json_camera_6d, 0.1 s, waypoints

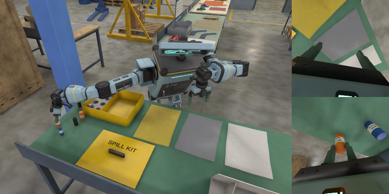R -639 161 1368, -27 83 49, 35 56 -75, 31. L 333 32 1216, 1 81 59, 96 -18 23, 110. Base. Camera 996, -1 -81 -59
{"right": {"position": [-0.639, 0.161, 1.368], "rotation": [0.898, 0.029, 0.440, 0.350, 0.558, -0.753], "gripper": 0.031}, "left": {"position": [0.333, 0.032, 1.216], "rotation": [-0.292, -0.563, 0.773, 0.956, -0.181, 0.229], "gripper": 0.110}, "base": [0.000, 0.000, 0.000]}

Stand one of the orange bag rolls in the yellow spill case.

{"right": {"position": [-0.639, 0.160, 1.367], "rotation": [0.898, 0.024, 0.439, 0.351, 0.563, -0.749], "gripper": 0.026}, "left": {"position": [0.333, 0.032, 1.216], "rotation": [-0.291, -0.563, 0.773, 0.957, -0.181, 0.229], "gripper": 0.110}, "base": [0.000, 0.000, 0.000]}
